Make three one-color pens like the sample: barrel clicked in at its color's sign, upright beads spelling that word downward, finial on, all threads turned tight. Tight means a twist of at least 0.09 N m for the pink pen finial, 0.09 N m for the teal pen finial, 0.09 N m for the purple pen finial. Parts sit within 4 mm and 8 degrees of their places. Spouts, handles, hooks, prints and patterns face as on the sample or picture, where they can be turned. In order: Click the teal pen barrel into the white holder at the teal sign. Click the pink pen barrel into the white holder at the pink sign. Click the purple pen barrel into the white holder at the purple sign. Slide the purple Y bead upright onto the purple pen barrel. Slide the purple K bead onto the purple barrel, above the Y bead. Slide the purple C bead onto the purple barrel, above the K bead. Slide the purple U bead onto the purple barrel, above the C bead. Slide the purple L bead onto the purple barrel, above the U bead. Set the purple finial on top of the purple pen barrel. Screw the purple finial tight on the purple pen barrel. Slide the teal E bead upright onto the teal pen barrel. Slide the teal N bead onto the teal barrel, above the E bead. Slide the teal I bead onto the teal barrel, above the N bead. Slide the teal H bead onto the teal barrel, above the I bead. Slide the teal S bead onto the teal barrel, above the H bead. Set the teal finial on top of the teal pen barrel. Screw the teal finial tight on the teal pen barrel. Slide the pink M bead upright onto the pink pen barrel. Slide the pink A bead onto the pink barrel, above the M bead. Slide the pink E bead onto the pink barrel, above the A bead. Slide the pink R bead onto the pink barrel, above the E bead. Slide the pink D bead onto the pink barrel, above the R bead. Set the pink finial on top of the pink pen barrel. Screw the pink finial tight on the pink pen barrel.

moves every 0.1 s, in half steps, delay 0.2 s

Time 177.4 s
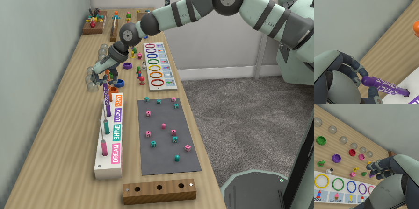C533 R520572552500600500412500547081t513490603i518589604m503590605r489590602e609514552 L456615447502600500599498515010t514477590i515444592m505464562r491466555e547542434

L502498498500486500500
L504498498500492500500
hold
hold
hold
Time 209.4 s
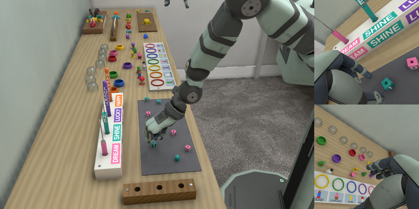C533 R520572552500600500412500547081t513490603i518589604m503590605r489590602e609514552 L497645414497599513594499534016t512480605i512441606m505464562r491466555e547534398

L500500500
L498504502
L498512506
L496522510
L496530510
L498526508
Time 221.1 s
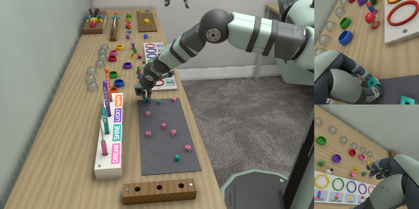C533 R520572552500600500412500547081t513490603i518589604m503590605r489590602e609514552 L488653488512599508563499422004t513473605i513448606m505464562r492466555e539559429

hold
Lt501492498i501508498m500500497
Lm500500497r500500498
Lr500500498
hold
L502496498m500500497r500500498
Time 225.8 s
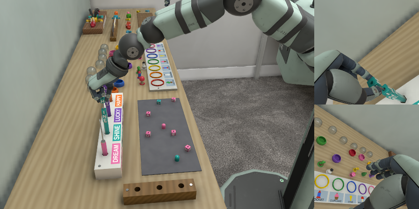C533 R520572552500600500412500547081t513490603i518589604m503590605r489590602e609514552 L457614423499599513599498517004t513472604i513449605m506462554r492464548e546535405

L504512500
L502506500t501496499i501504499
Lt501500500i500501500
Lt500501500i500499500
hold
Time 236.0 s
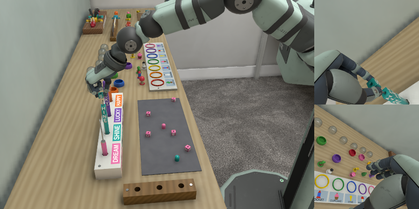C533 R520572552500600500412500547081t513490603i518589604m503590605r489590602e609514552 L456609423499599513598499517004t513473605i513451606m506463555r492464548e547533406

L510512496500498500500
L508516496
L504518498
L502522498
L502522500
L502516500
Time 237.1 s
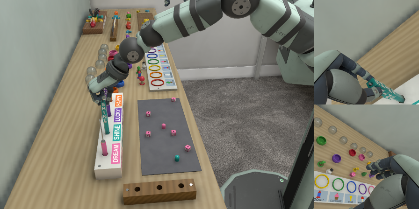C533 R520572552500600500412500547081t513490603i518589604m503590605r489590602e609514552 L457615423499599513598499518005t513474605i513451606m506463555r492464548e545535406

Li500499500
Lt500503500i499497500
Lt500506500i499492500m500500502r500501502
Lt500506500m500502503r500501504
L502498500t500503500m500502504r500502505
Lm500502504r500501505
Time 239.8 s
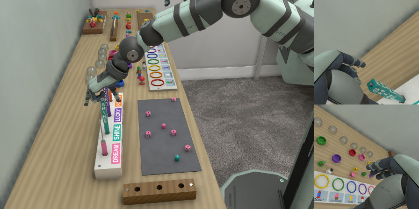C533 R520572552500600500412500547081t513490603i518589604m503590605r489590602e609514552 L457614423499599513598499518059t513510603i513413604m505464562r492466556e545535406

L567492471496510500500t500489492i500510492
L586524464494514500500t500489488i500510488
L590546462494514500500t500489489i500509490
L586556462494512500500t500490493i500510494
L582564466494512498500t501489497i501510498
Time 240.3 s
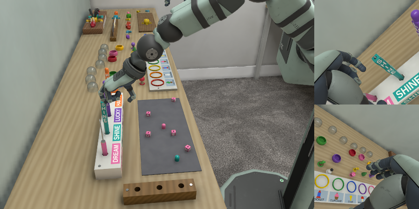C533 R520572552500600500412500547081t513490603i518589604m503590605r489590602e609514552 L472613416500600509599500510035t513494596i513429595m505464562r492466556e553525399

L580566468496512498500t501491498i500505499
L580566468496510500500t501496499i501505500
L582566466496510500500
L582566468494510500500
L580566468494510500500t500500501e496530456
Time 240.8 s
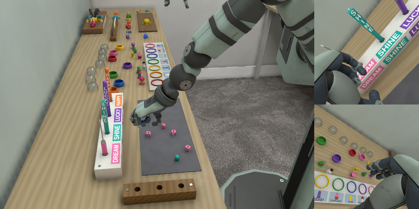C533 R520572552500600500412500547081t513490603i518589604m503590605r489590602e609514552 L493630407501600505600499500018t514482590i514439591m505464562r492466556e557525388

L574560469496510500500t500499500
L565554471496508498500t500498500
L549540480496506500500t500499499i500502499
L531524489498504500500t500497499i500504498m500500498r500500498
L516510495t500499500i499500500m500499501r501500500
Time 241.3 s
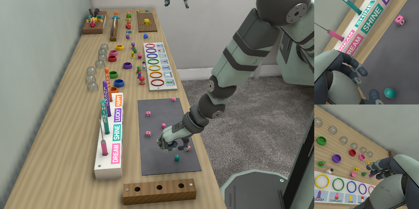C533 R520572552500600500412500547081t513490603i518589604m503590605r489590602e609514552 L512645399501600500600499492016t514481590i514441592m505464562r492466556e557532377

L506502498i500499501r500500501
Lr500500501
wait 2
L500504502
L500512506500502500500
L500524508
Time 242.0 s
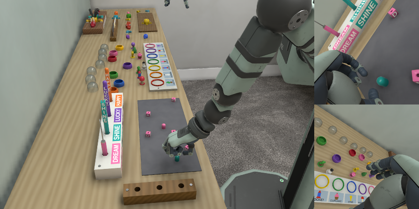C533 R520572552500600500412500547081t513490603i518589604m503590605r489590602e609514552 L515648398501600500600499491015t514480590i514441592m505463563r492466556e556534374

L500530508
L500528506
L500518504
L502508502
hold
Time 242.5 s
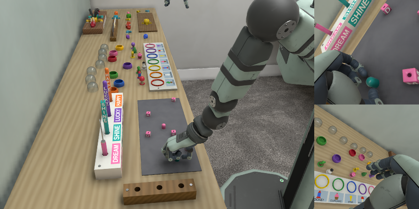C533 R520572552500600500412500547081t513490603i518589604m503590605r489590602e609514552 L514654400502600500599498490015t514480590i514441592m505463563r492466556e552539375

hold
Lt500499500i500502500
Lt501495500i501505500
hold
Li501505500
Li500505500
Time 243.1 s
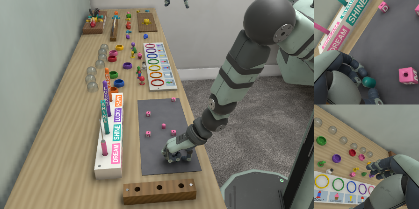C533 R520572552500600500412500547081t513490603i518589604m503590605r489590602e609514552 L514655400502600500599498490013t514479590i514443592m505463563r492466556e552540376

Lt500499500i500505500
Lt500498500i500505500
Lt500502500i500501500
Lt500499499i500502498m500500499r500500499
Lt500497498i501503497m500500497r500500497
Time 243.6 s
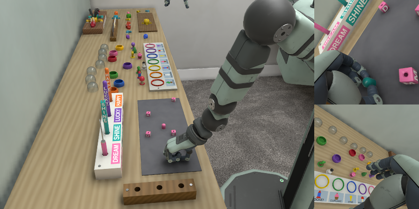C533 R520572552500600500412500547081t513490603i518589604m503590605r489590602e609514552 L514655400502600500599498490006t515475591i515450592m505463563r492466556e552540376

hold
Lt500496499i500503499m500500497
Li500504499m500500497r500500498
Lr500500498
Lm500500497r500500498
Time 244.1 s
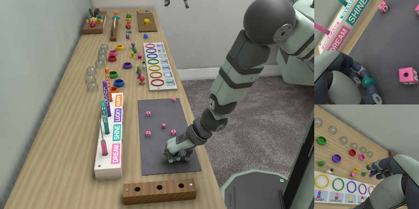C533 R520572552500600500412500547081t513490603i518589604m503590605r489590602e609514552 L514655400502600500599498490005t515474590i515451591m505463560r492466553e552540376

L502498500
L502488500t501496498i501504498m500500498r500500498
L500472500
L488450505500498500500
L471434513500494500500
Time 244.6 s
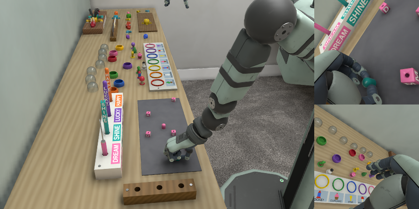C533 R520572552500600500412500547081t513490603i518589604m503590605r489590602e609514552 L514654400502600500599498490004t515474590i515451592m505463556r492466550e552540376

L449428524498490500500t500497499m500500499r500499499
L433430529498486500500
L424430532500486500500
L424430531500486500500
L426430531500486500500
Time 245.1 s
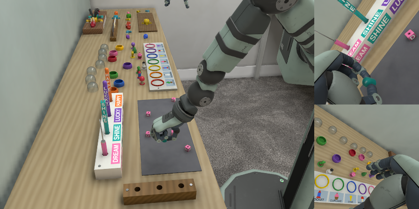C533 R520572552500600500412500547081t513490603i518589604m503590605r489590602e609514552 L502637405502600499600498498004t515474590i516451592m505463555r492465549e556528384

L426430531500484502500
L424432531500486502500
L424434532500486500500
L420440532500484500500
L416450534500484502500
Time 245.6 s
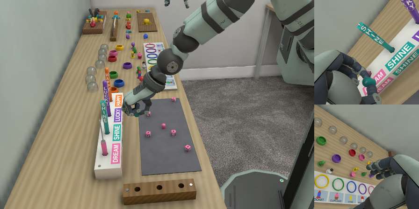C533 R520572552500600500412500547081t513490603i518589604m503590605r489590602e609514552 L481620413502600499599498511004t515474590i516451592m505463554r492465548e555523397

L418470532500484502500
L424488531500484500500
L443500523500488500500
L465502514500492502500
L486500503
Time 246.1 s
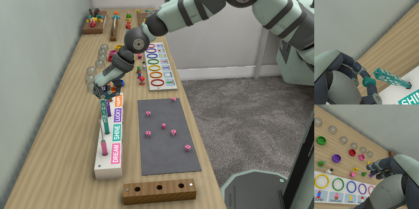C533 R520572552500600500412500547081t513490603i518589604m503590605r489590602e609514552 L460612422502600499597498525004t515474590i516451592m505463554r492465548e548531411

hold
hold
L502498500
L502500500
L502504498
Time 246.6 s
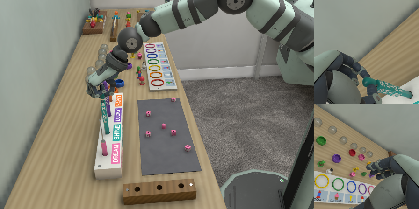C533 R520571552499600500412499547081t513490603i518589604m503590605r489590602e610514552 L457612423502600499596499528004t515474590i516451592m505463554r492465548e545536415

L502508496
L502510496
L502510496
hold
hold
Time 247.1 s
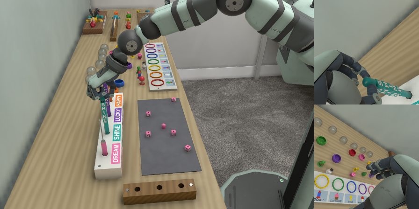C533 R520572552500600500412500547081t513490603i518589604m503590605r489590602e609514552 L457614422501600499596499527004t515474590i516451592m505463554r492465548e545536415

hold
hold
Lt500498500i500503499r500499500
Lt500499500i500501500r500499500
Lt500501500i500499500r500501500
Lr500501500
Lt500501500i500499500
Lt500501500i500499500
Lt500504500i500497500
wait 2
Lt499500500i499497500m500501504r500500503
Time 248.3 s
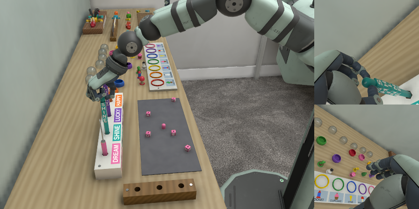C533 R520572552500600500412500547081t513490603i518589604m503590605r489590602e609514552 L457615422501600499596499527008t515476590i515449592m505463554r492466548e545537415

Lt499498500m500500505r500501505
L504496500m500500506
L506496502t500498500m500500504r500500504
L504496502m500500503
Lr500500502
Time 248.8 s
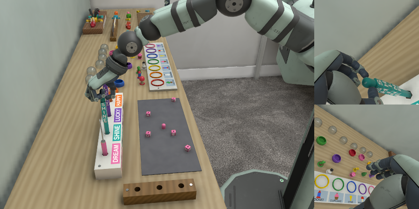C533 R520572552500600500412500547081t513490603i518589604m503590605r489590602e609514552 L457615422501600499596499527011t514478590i514445592m505463559r492466553e545537415

hold
hold
Lt500497500i500504500
Lt500496500i500505500
Lt500496500
Li500505500
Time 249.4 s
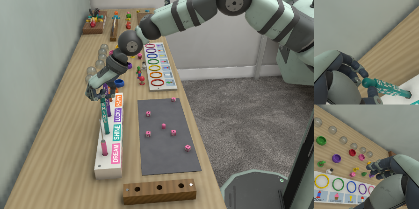C533 R520572552500600500412500547081t513490603i518589604m503590605r489590602e609514552 L457614423501600499596499527009t514476590i514445592m505463562r492466555e545537415

Lt500502500i501505500
Lt500501500i500502499
Lt501497498i501503497m500500498r500500498
Lm500500497
Lt501495498i501504498r500500497
Lm500500497
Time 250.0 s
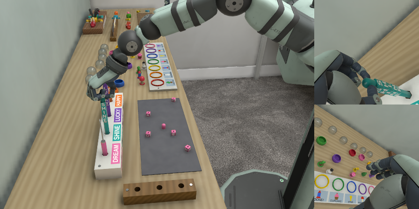C533 R520572552500600500412500547081t513490603i518589604m503590605r489590602e609514552 L457614423502600499596499527005t515474590i515451591m505463561r492466554e545537415

Lm500500497r500500498
Lr500500498
Lm500500497r500500498
hold
Lr500499498
hold
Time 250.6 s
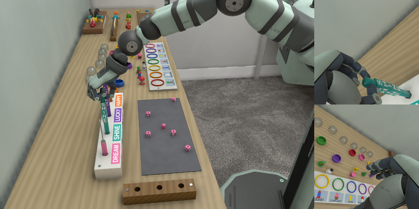C533 R520572552500600500412500547081t513490603i518589604m503590605r489590602e609514552 L457614423501600499596499527004t515474590i516451592m505463556r492466551e545537415

hold
hold
Lm500499499r500499499
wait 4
Lt500498499i500501499m500500501r500500501
Lt500502500i500496500m500500502r500500502
Lt500503500i500495500m500500503
Lt501502500r500501502
Li499498500m500500502r500501502
hold
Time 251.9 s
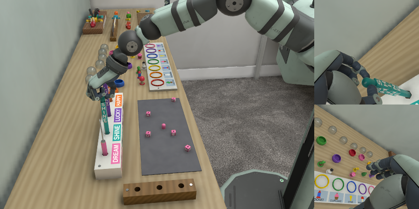C533 R520572552500600500412500547081t513490603i518589604m503590605r489590602e609514552 L457614423501600499596499527007t515475590i515448591m505462556r492464550e545537415

Lt501500500i499501500m500500502
Lt500498499i500504499r500500501
Lt500495499i501507499
Lt500493498i501509498r500500501
Lt499494499
Li501506498m500500501r500500501
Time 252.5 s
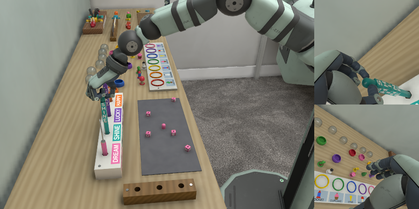C533 R520572552500600500412500547081t513490603i518589604m503590605r489590602e609514552 L457614423501600499596499527006t516475589i515449591m505462559r492465552e545537415

Lt498495499i502505498
Lt497495498
Lt497494498i503506497
Lt497494498
Lt497493498i502507497
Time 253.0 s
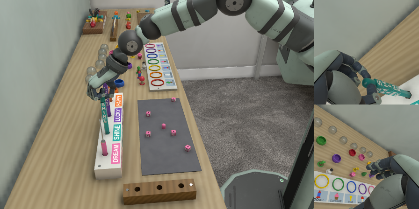C533 R520572552500600500412500547081t513490603i518589604m503590605r489590602e609514552 L457614423501600499596499527003t514473590i516450592m505462560r492465553e545537415

hold
Lt499493498i501507497
Lt497499500i503501500
Lt496502500i504497500
Lt496503500
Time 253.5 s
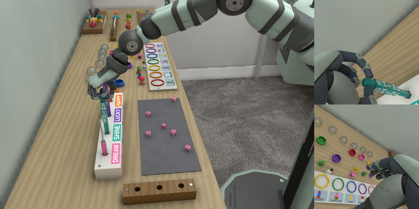C533 R520572552500600500412500547081t513490603i518589604m503590605r489590602e609514552 L457614423501600499596499527001t509471590i521453592m505462560r492465553e545537415

Lt500503500i500495500
Lt505503500i496495500
Lt510503500i492496500
Lt510502500i491497500
Lt506500500i494501500
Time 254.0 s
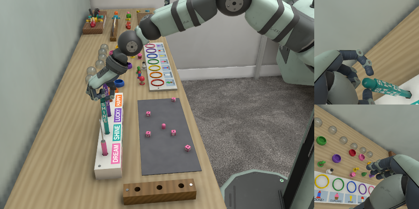C533 R520572552500600500412500547081t513490603i518589604m503590605r489590602e609514552 L457614423501600499596499527006t507474590i523448592m505462560r492465553e545537415

Lt503497499i498505499
Lt501493498i501509498
Lt499493498i501508498
hold
Lt498495499
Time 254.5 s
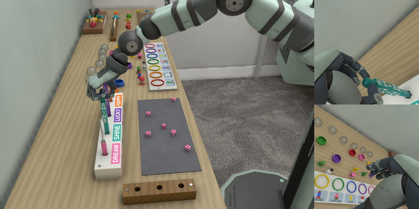C533 R520572552500600500412500547081t513490603i518589604m503590605r489590602e609514552 L457614423501600499596499527005t516474589i515450591m505462560r492465553e545537415

Lt498495498i502506497
Lt497494498i503506497
Lt497494498
Lt497493498i503507497
Lt498493498
Lt498493498i501507498
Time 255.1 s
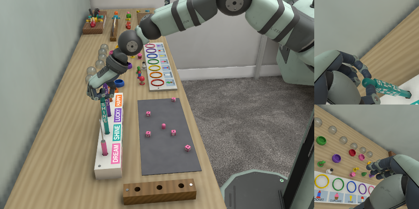C533 R520572552500600500412500547081t513490603i518589604m503590605r489590602e609514552 L457614423501600499596499527003t513473590i518451592m505462560r492465553e545537415

Lt497499500i502501500
Lt496501500i502498500
Lt496503500i503496500
Lt498502500i502496500
Lt503503500i498495500
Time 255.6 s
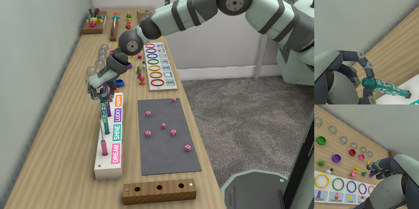C533 R520572552500600500412500547081t513490603i518589604m503590605r489590602e609514552 L457614423501600499596499527001t507472590i523453592m505462560r492465553e545537415

Lt508503500i493495500
Lt510503500i490497500
Lt508501500i493500500
Lt505498499i497504499
Lt502494499i500507499
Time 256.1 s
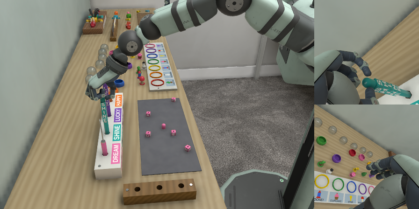C533 R520572552500600500412500547081t513490603i518589604m503590605r489590602e609514552 L457614423501600499596499527009t512476590i518446592m505462560r492465553e545537415

Lt500493498i501508498
Lt499494499
Lt498495499i501506498
Lt498495498
Lt497495498i502506498
Lt497494498i503506497
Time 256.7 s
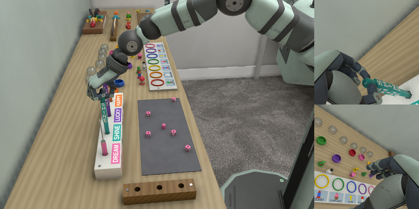C533 R520572552500600500412500547081t513490603i518589604m503590605r489590602e609514552 L457614423501600499596499527004t516473590i515450592m505462560r492465553e545537415

Lt496493498i503507497
Li503507497
Lt498493498
hold
Lt497500500i502499500
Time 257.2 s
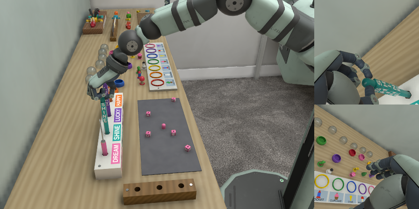C533 R520572552500600500412500547081t513490603i518589604m503590605r489590602e609514552 L457614423501600499596499527002t510472590i520452592m505462560r492465553e545537415

Lt496502500i503496500
hold
Lt501503499i500495500
Lt506503499i495495500
Lt510503500i491496500
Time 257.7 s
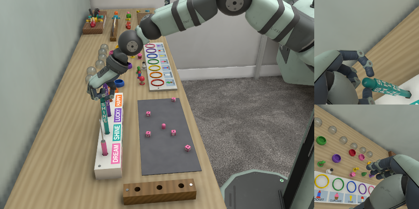C533 R520572552500600500412500547081t513490603i518589604m503590605r489590602e609514552 L457614423501600499596499527003t505472590i524451591m505462560r492465553e545537415

Lt509502500i492498500
Lt506499500i495502500
Lt502496499i499506499
Lt500493499i500509499
Lt499494499i501508498
